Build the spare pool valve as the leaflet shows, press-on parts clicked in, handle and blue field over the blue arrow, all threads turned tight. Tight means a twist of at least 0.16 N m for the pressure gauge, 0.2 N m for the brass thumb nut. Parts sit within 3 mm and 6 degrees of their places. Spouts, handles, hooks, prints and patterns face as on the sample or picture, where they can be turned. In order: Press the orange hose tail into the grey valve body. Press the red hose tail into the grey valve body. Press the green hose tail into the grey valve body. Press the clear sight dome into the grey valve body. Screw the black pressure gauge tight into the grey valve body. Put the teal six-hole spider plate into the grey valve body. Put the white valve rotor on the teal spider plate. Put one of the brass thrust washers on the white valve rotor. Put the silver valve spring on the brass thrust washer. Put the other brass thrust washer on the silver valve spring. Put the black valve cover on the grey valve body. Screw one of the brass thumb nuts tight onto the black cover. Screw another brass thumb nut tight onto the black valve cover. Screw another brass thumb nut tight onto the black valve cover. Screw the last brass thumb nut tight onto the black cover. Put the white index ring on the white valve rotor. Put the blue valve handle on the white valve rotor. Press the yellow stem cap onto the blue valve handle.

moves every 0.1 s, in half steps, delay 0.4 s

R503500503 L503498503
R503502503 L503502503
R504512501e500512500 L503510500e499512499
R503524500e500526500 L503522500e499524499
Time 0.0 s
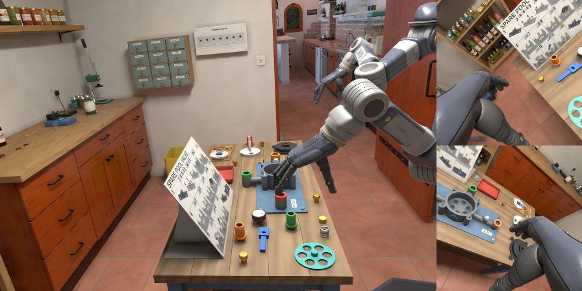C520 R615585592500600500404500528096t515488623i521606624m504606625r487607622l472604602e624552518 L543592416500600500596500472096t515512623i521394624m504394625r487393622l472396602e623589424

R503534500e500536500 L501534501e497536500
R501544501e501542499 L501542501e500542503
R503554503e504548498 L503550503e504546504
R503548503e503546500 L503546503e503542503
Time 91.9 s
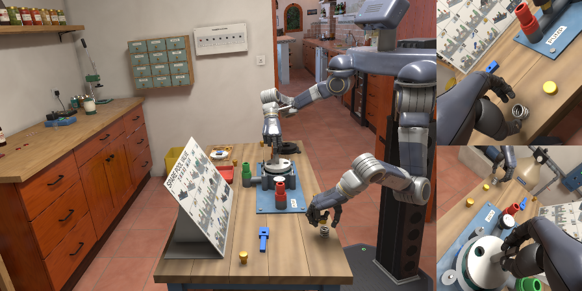C520 R550628564500600500489500401007t515535624i523557625m506557626r490543556l478542551e582606654 L571654468499600500593501463037t515479624i524427626m506427626r490460566l478461559e651643489

R501498501
R500498503
hold
hold
hold
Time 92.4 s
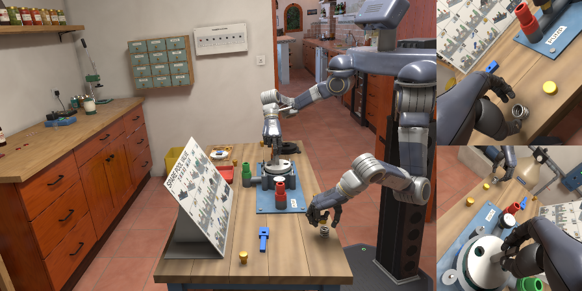C520 R550628564500600500489500401007t515535624i523557625m506557626r490543556l478542551e582606654 L571654468499600500593501463037t515479624i524427626m506427626r490460566l478461559e651643489

R504500501500500503500
R506506503497502506500
R506516503
R503524503500500503500
R501532501
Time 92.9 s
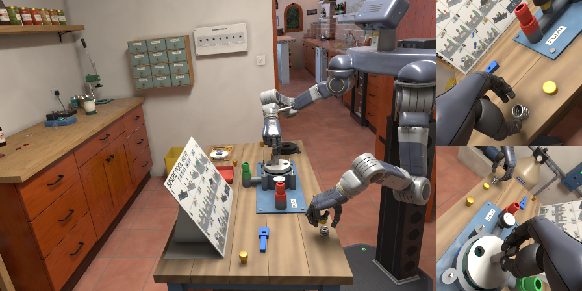C520 R550628564499600500489500401007t515535624i523557625m506557626r490543556l478542551e582606654 L571654468499600500593501463037t515479624i524427626m506427626r490460566l478461559e651643489

R500534500
R503530500
R503526500
R501514501
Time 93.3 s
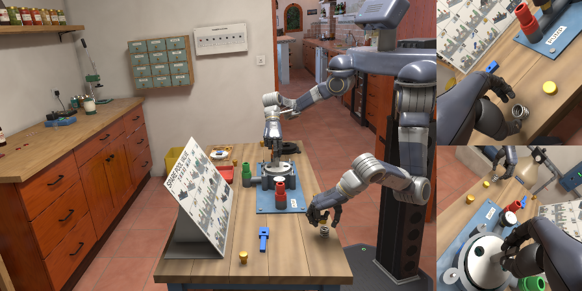C520 R550632564497600499488499401007t515535624i523557625m506557626r490543556l478542551e586610654 L571654468499600500593501463037t515479624i524427626m506427626r490460566l478461559e651643489

hold
hold
hold
R503500500t500511497i499495499m500494498
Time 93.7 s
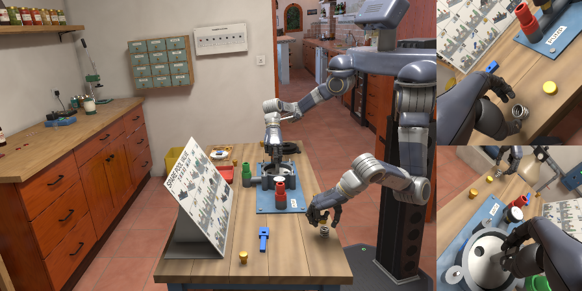C520 R550639564497600499488499401007t515535624i523557625m506557626r490543556l478542551e588613654 L571654468499600500593501463037t515479624i524427626m506427626r490460566l478461559e651643489

Rt500501500i500499500m500499500
Rt500498500i500501500m500502500
Rt500498500i500503500m500503500
R501500501t500497500i500504500m500504500
Rt500493500i500509500m500509500r500499502l500499502
Rt500486500i500515500m500515499r500497503l500499504
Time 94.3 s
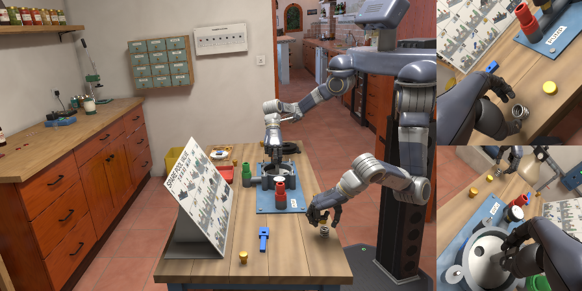C520 R550639564497600499488499401010t515533625i524558626m506558626r490543556l478542551e588613654 L571654468499600500593501463037t515479624i524427626m506427626r490460566l478461559e651643489

Rm500512499r500498506l500499503
Rr500499504l501499505
Ri500502500
Rr500500502l501499504
